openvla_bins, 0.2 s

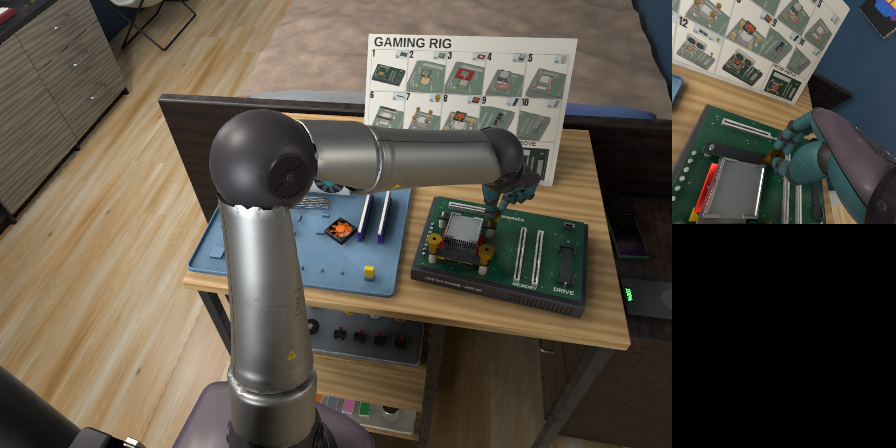R 286 -29 886, 8 67 73, 59 -63 51, 9, tips 15 35 124, 24 60 125, 6 60 124, -10 40 66, -21 39 60. Base. Camera 774, -8 -68 -73

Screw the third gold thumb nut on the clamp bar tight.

128 128 128 133 175 179 30 128 128 128 128 128 128 128 128 129 128 128 128 128 128 128 128 128 128
